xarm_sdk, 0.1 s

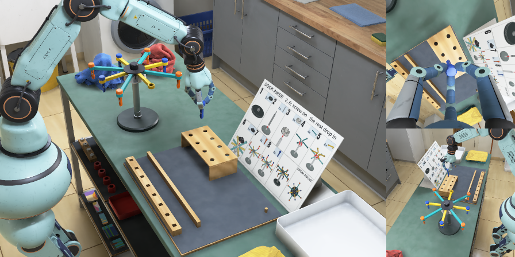R 554 -143 249, 19 8 -98, 51 -86 3, 19, tips 0 -16 146, 16 9 147, -15 9 146. Base. Camera -159 -1459 1158, 38 73 -56, 89 -46 0
arm.set_servo_cartesian([554.1, -142.7, 249.3, 178.5, -11.9, 30.8])
arm.set_gripper_position(111)
arm.move_thumb(0.0, -16.3, 146.4)
arm.move_index(16.0, 8.9, 146.5)
arm.move_middle(-14.8, 9.0, 145.9)
base.move(0.0, 0.0, 0.0)

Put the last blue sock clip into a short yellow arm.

arm.set_servo_cartesian([531.7, -91.2, 271.3, 178.5, -11.9, 35.8])
arm.set_gripper_position(24)
arm.move_thumb(0.0, -3.6, 140.6)
arm.move_index(0.4, -0.9, 138.0)
arm.move_middle(-0.6, 0.5, 137.5)
base.move(0.0, 0.1, 0.0)
